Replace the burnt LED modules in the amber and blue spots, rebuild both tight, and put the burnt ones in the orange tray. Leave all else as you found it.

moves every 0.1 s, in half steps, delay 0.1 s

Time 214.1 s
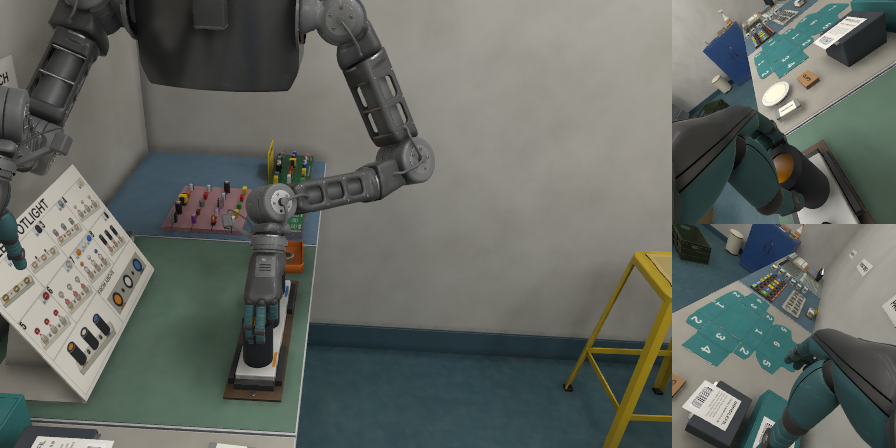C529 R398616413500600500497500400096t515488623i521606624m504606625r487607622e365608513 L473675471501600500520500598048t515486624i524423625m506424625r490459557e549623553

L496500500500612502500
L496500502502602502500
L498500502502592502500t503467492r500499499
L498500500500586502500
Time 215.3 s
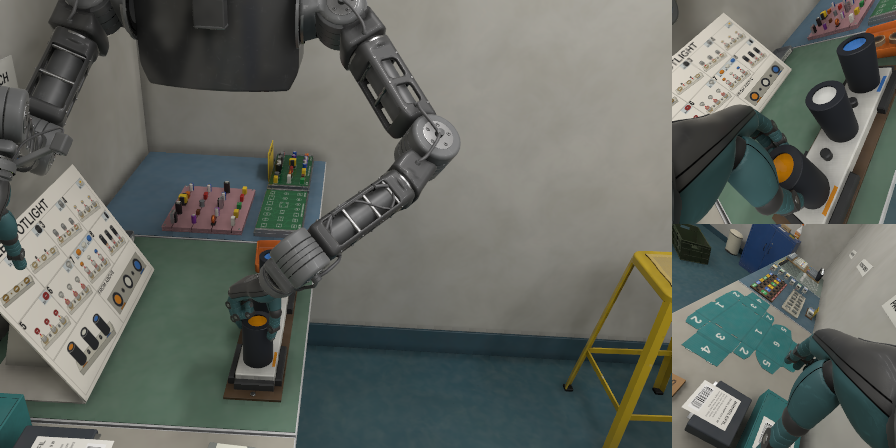C529 R398616413500600500497500400096t515488623i521606624m504606625r487607622e365608513 L473675472500600500571500430048t515486624i524423625m506424625r490457556e544604516

L500500500500572500500
L500500500502558500500e459486466
L502500500500546500500
L502500500500538500500
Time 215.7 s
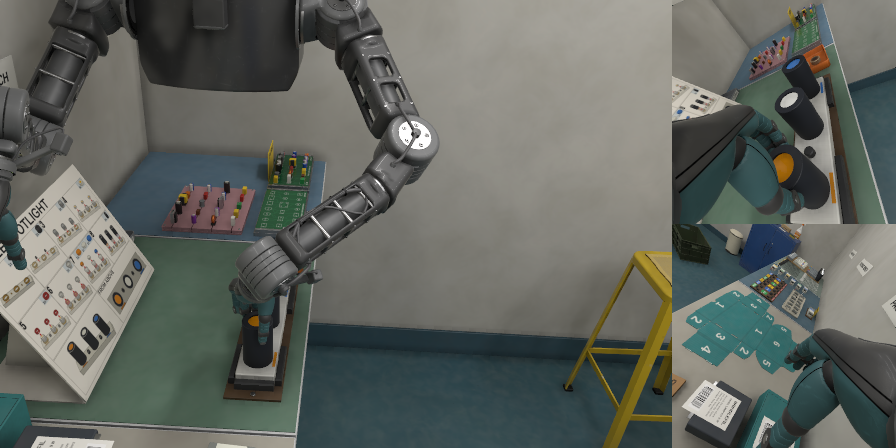C529 R398616413500600500497500400096t515488623i521606624m504606625r487607622e365608513 L472675472500600500533500406048t516486625i524423625m506424625r490457556e535601508

L502500502500534500500
L502500500500532498500
L502500500500534498500
L504500500500534500500e481488485
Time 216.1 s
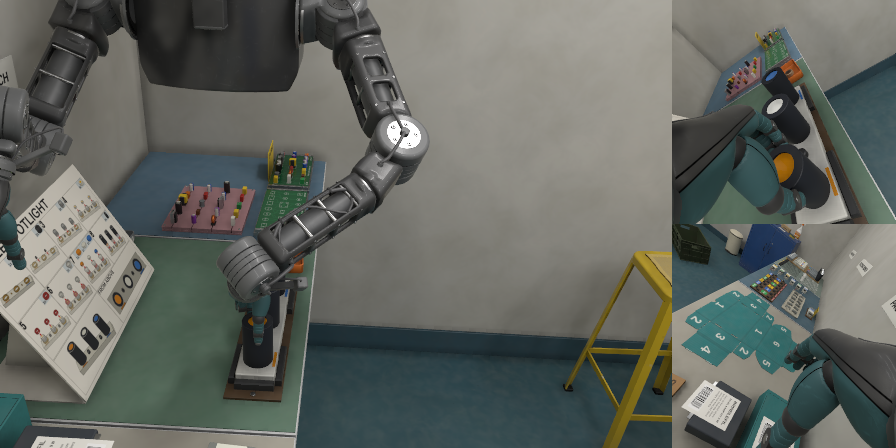C529 R398616413500600500497500400096t515488623i521606624m504606625r487607622e365608513 L472675472500600500510500400048t517486625i523423625m506424625r490457556e530600506

L504500500502528500500t499467492i499517497m500516496
L504500500502518500500
L502500500500514500500t497467492
L502500500500512500500
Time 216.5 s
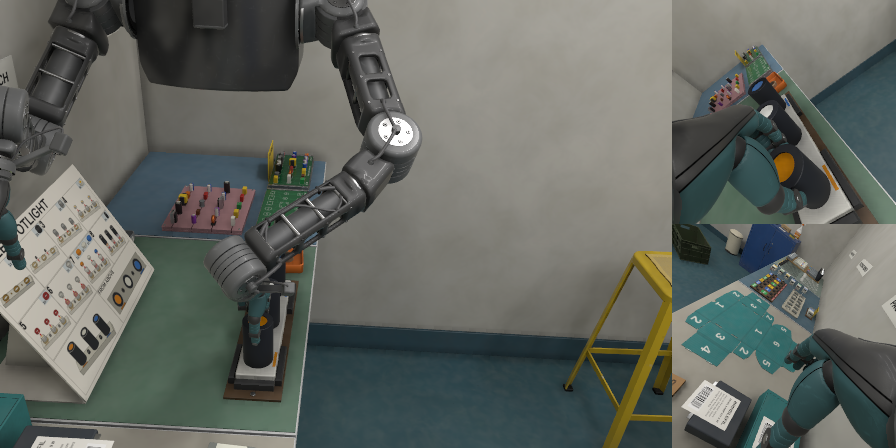C529 R398616413500600500497500400096t515488623i521606624m504606625r487607622e365608513 L472675472500600500495500400048t518486625i524423625m505424626r490457556e528599504

L502500500500512498500
L502500500500512498500t496467491
L504500500500514500500
L504500500500514500500
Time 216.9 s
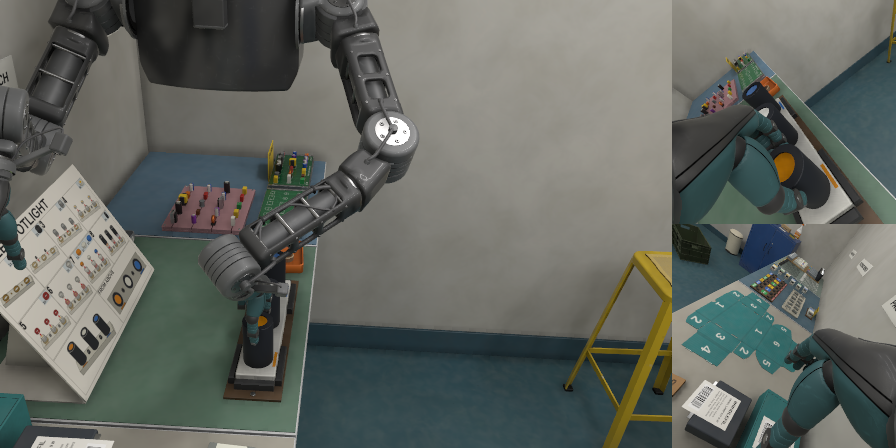C529 R398616413500600500497500400096t515488623i521606624m504606625r487607622e365608513 L472675472500600500487500401047t519486624i523422625m504424626r490457556e527599504

L502500500500500500500t493468491
hold
hold
Lt492468492
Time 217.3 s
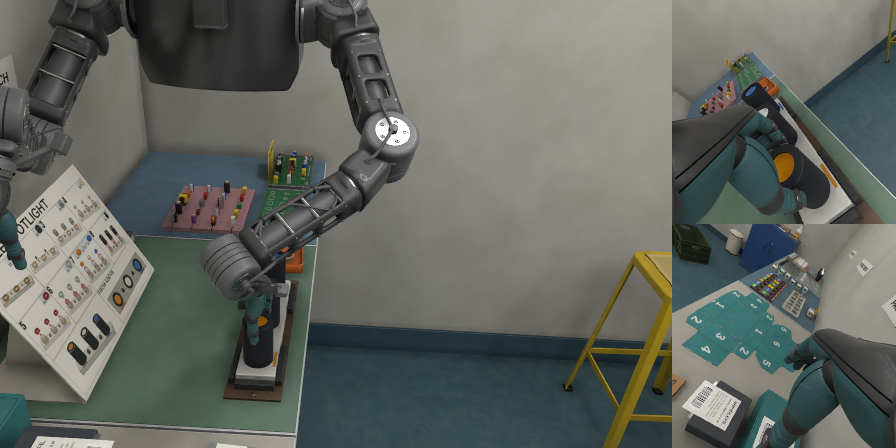C529 R398616413500600500497500400096t515488623i521606624m504606625r487607622e365608513 L473675472500600500488500401047t518486624i524422625m504424626r490457556e527599504

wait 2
L500500500500508500500t491468491
L500500500500518500500
L500500500500518500500
Lt489468491i500517497m502515495
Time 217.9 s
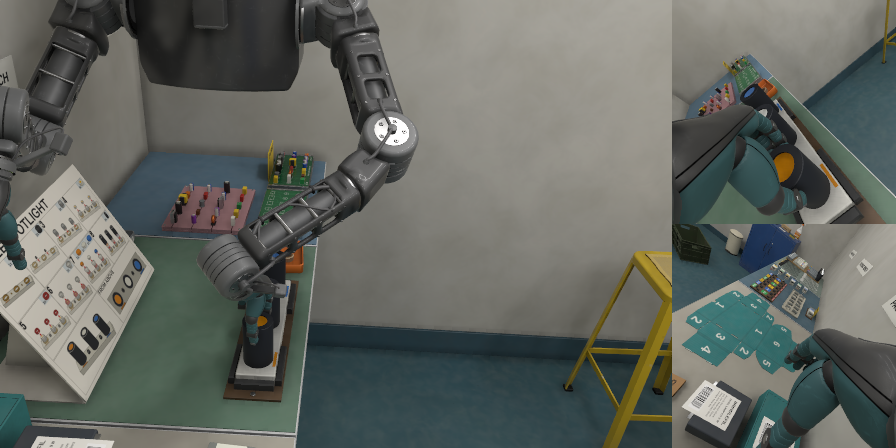C529 R398616413500600500497500400096t515488623i521606624m504606625r487607622e365608513 L472675472500600500483500401047t519486624i523422625m504425626r490457556e526598503

hold
Lt487467491m503515495
Lt492470493i499515497m502514496
Lt493487498i500507499m501506498
Lt500501500i500499500m499500500
Lt499502500i500497500m500497500
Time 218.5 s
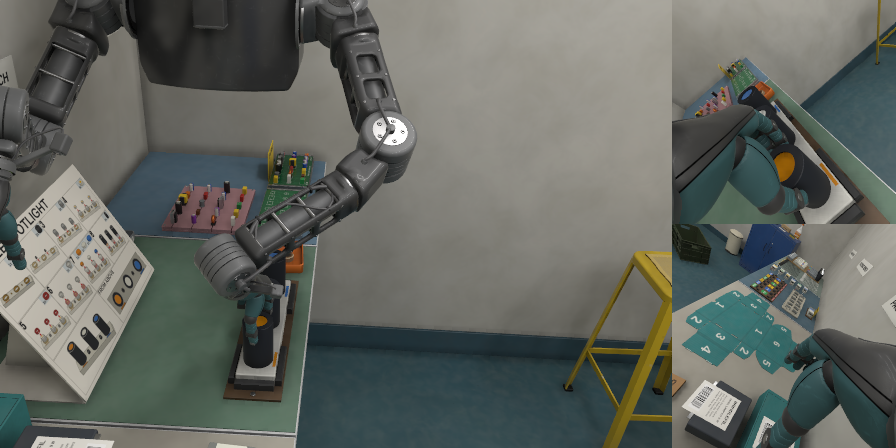C529 R398616413500600500497500400096t515488623i521606624m504606625r487607622e365608513 L472675472500600500482500402048t520486624i525422625m504424626r490457556e526598503

Lt499504500i500496500m500495500
Lt498511500i499488500m501487500r500501503
Lt496512500m502486500r500502506
L498496500t497507500m502491500r500503507
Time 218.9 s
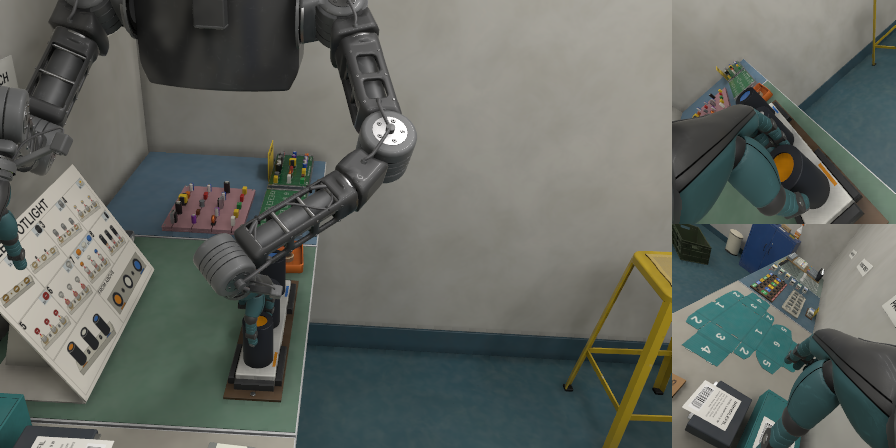C529 R398616413500600500497500400096t515488623i521606624m504606625r487607622e365608513 L473675472500600500480500402066t519495625i524413626m504414626r490458558e526598503

L500488500t497501500r500501505
L500468500r500500504
L500446500m501500500
L500428498r500500502e522462487
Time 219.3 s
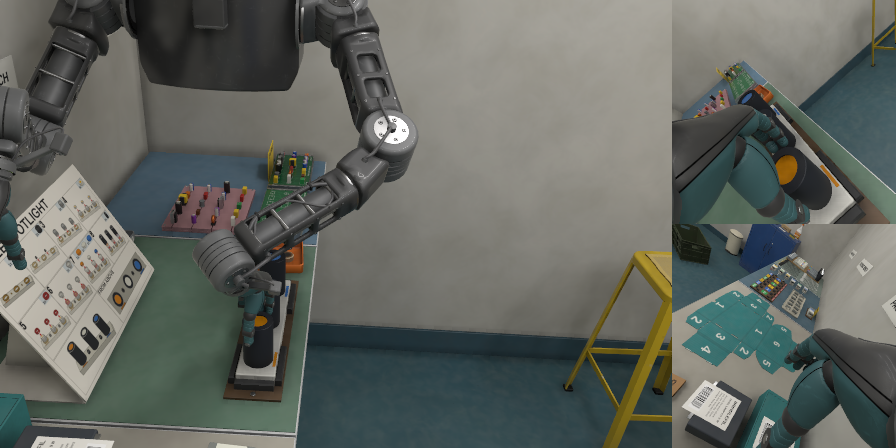C529 R398616413500600500497500400096t515488623i521606624m504606625r487607622e365608513 L472671472500600500480500402075t515498625i524409626m505409626r490459565e528596503

L502420500e525444479
L500432500e519444479
L500454502e513462486
L500476502
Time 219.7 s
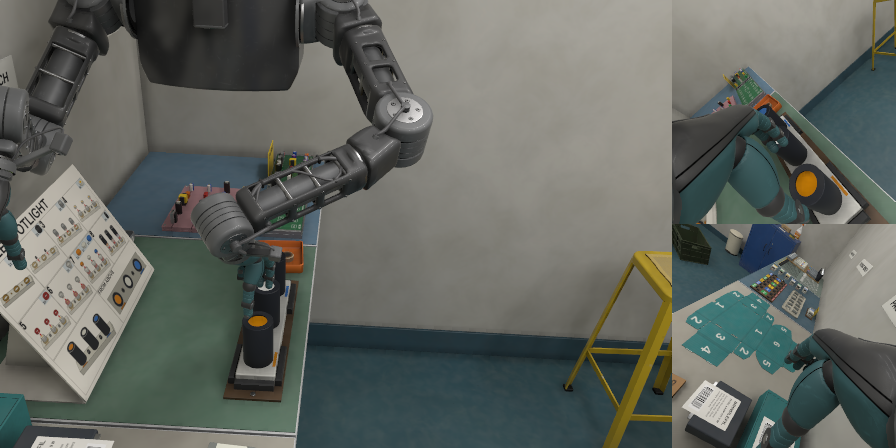C529 R398616413500600500497500400096t515488623i521606624m504606625r487607622e365608513 L472656472500600499479499402075t515498625i524409626m506409626r490460566e532586499

hold
hold
hold
hold
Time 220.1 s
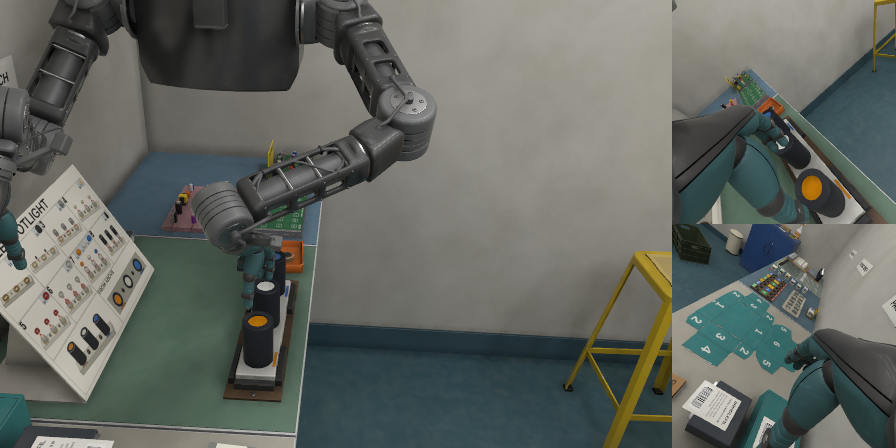C529 R398616413500600500497500400096t515488623i521606624m504606625r487607622e365608513 L473654472500600500480500402075t515498625i524409626m506409626r490460566e533586499

hold
hold
hold
hold
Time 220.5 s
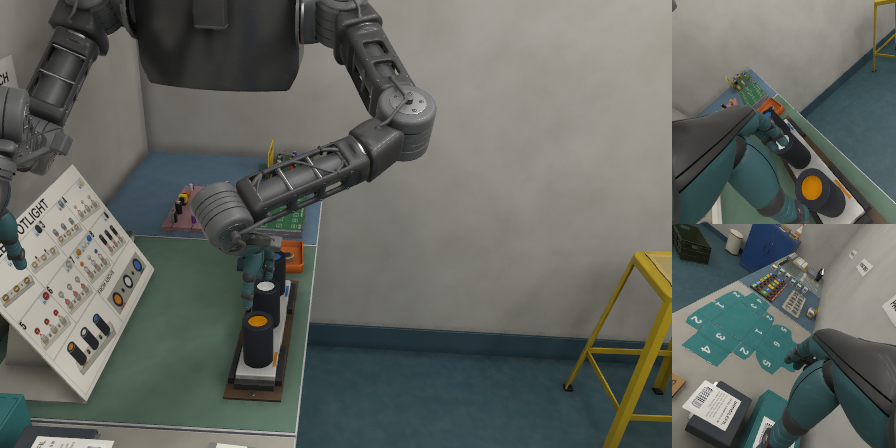C529 R398616413500600500497500400096t515488623i521606624m504606625r487607622e365608513 L473654472500600500480500402075t515498625i524409626m506409626r490460566e533586499

hold
hold
hold
hold
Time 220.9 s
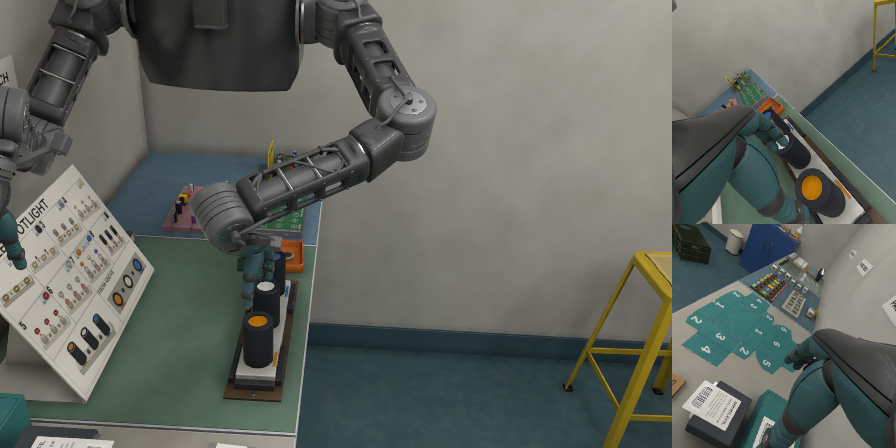C529 R398616413500600500497500400096t515488623i521606624m504606625r487607622e365608513 L473654472500600500480500402075t515498625i524409626m506409626r490460566e533586499

done
